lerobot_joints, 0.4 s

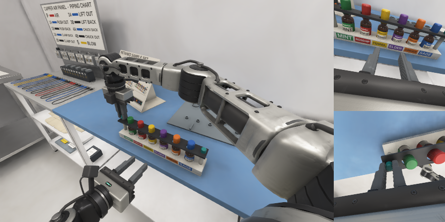R joints 92 18 -87 51 -91 94 98, 592 -157 103, 0 0 -100, -90 -43 0, 14. L joints 49 29 -88 113 -18 -21 -110, 385 -123 46, 42 -89 -17, -91 -42 0, 41. Torso joints 389. Base. Camera 113 -50 422, 69 -47 -55, -57 -82 0
{"right_j1.pos": 91.8, "right_j2.pos": 18.1, "right_j3.pos": -86.9, "right_j4.pos": 51.0, "right_j5.pos": -91.0, "right_j6.pos": 93.7, "right_j7.pos": 97.6, "right_grip.pos": 13, "left_j1.pos": 49.3, "left_j2.pos": 28.5, "left_j3.pos": -88.1, "left_j4.pos": 112.9, "left_j5.pos": -17.8, "left_j6.pos": -20.9, "left_j7.pos": -109.9, "left_grip.pos": 37, "t1.pos": 388.7, "forward.pos": 0.0, "left.pos": 0.0, "turn_left.pos": 0.0}

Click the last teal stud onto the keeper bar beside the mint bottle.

{"right_j1.pos": 91.3, "right_j2.pos": 18.2, "right_j3.pos": -87.0, "right_j4.pos": 51.1, "right_j5.pos": -91.2, "right_j6.pos": 93.3, "right_j7.pos": 97.7, "right_grip.pos": 0, "left_j1.pos": 49.4, "left_j2.pos": 28.5, "left_j3.pos": -88.1, "left_j4.pos": 112.9, "left_j5.pos": -17.8, "left_j6.pos": -20.9, "left_j7.pos": -109.9, "left_grip.pos": 37, "t1.pos": 388.7, "forward.pos": 0.0, "left.pos": 0.0, "turn_left.pos": 0.0}
